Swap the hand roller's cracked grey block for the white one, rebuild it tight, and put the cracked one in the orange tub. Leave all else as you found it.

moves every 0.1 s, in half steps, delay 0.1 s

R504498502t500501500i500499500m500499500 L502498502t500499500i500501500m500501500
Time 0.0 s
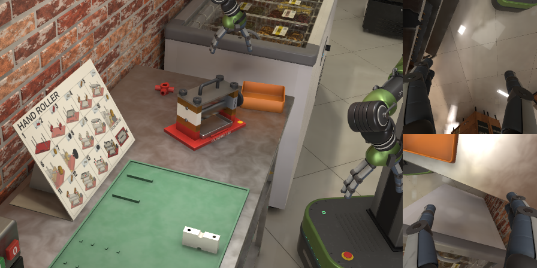C532 R543715744500600500402500482126t500425646i512574647m488574647e607629747 L627715536500600500598500518126t500575645i512426647m488426647e663642599

R497492494496490504500t500509500i500491500m500491500 L483492504493496507500t500491500i500509500m500509500
R484484478489476511500t500512500i500488500m500488500 L455482507482488518500t500488500i500512500m500512500
R470474461480456518500t500511499i500489499m500489499 L418472511470476533500t500489500i500511500m500511500
R458468445474440521500t500510499i500490499m500490499 L392462516461468544500t500489500i500511500m500511500
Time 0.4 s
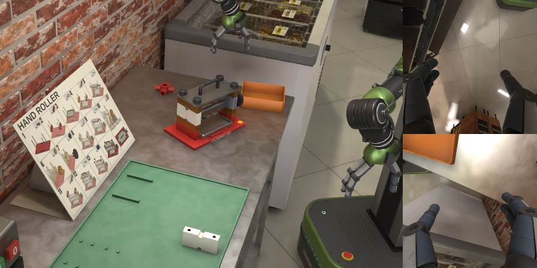C532 R542714742498600497403497476111t500435646i512563647m488563647e608629747 L623714536496600495598505521112t500565646i512436647m488436647e663643600

R449462436471428525500t500511500i500489500m500489500 L373458518458460554500t500489500i500511500m500511500
R443460429473422525500t500512500i500488500m500488500 L365456517459456558500t500489500i500511500m500511500
R442460427475418525500t500512500i500488500m500488500 L359456517465452561500t500489500i500511500m500511500
R442458427479416524500t500512500i500488500m500488500 L359454519473450561500t500489500i500511500m500511500
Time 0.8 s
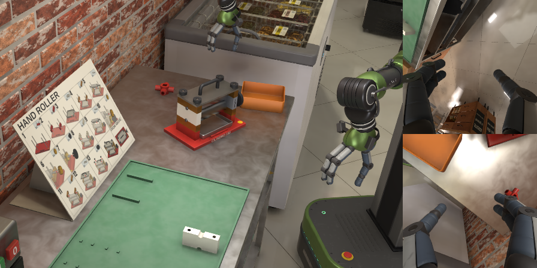C532 R535709734490598482416482448088t500447646i512552647m488552647e609631745 L606709537476594474589532534089t500554646i512448647m488448647e664647608

R449458432481416524500t500512500i500488500m500488500 L360456529479446562500t500489500i500511500m500511500
R459458437485416523500t500512500i500488500m500488500 L364456545485442563500t500489500i500511500m500511500
R476460445489414523500t500512500i500488500m500488500 L378458569491440563500t500489500i500512500m500512500
R493460453494414521500t500501500i500499500m500499500 L393462595499440562500t500488500i500512500m500512500
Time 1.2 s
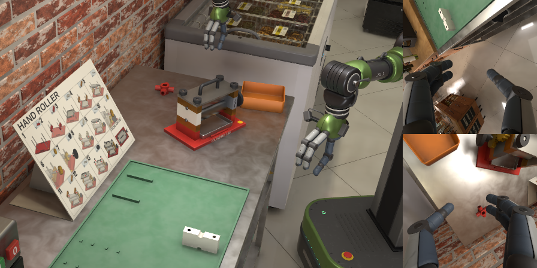C532 R525702721490594466454466418056t500463646i512536647m488536647e607628741 L581701541458576451558564551060t500539646i512462647m488462647e663649614

R514460465498412520500t500512497i500491498m500491498 L415466617506442559500t500489498i500509499m500509499
R531460473502412520500t500504500i500496500m500496500 L433470635512446554500t500497500i500503500m500503500
R552462486506412519500t500512498i500491499m500491499 L446474643519448546500t500490497i500508498m500508498
R571462494508414519500t500523492i500481495m500481495 L452476648524450541500t500500501i500501500m500501500
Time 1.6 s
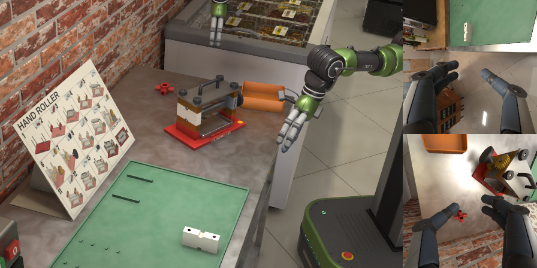C532 R527697715497592462499462408040t500472645i512528646m488528646e612632739 L568696558454564439519574564040t500529645i512472647m488472647e664652623

R587462499512414517500t500504500i500496500m500496500 L454476648530452536500
R596462506516414518500t500491503i500505502m500505502 L454476648533454532500t500504501
R604462507522416519500 L456478646539456526500
R608464510526416519500 L454476646542456521500
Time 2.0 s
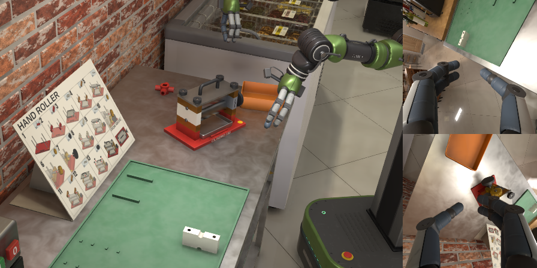C532 R539691715504595468543470415030t500476644i512524646m488524646e626644739 L560692580458565437487565575038t500528646i512473646m488473646e667655631

R610462510530418517500 L454476646547456515500
R610462508534420518500 L454474646549456509500
R602466507534428518500 L454474644554458504500
R590470508532438516500 L452474644556458500500
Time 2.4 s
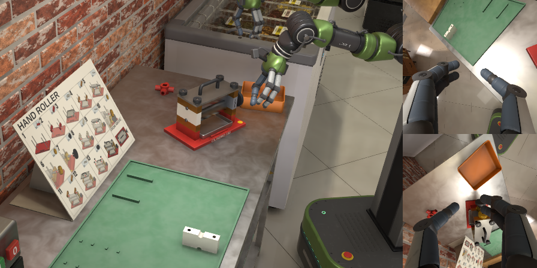C532 R555685717504599486578488438038t500472646i512527647m488527647e642653741 L553689602467576445464544582039t500528645i512473646m488473646e663654636

R568478505525454511500 L452474644559458494500
L452474642562458489500
L452474642562458483500
L452474642565458479500
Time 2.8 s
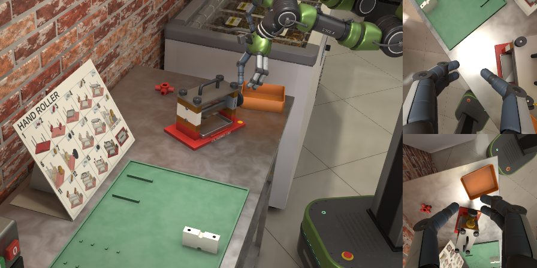C532 R565682718500600499591500458038t500472646i512527647m488527647e655658742 L546686624479591464446520582039t500529645i512473646m488473646e653649639

L455476632561462477500
L461478616555466476500
L473482586542476481500
hold
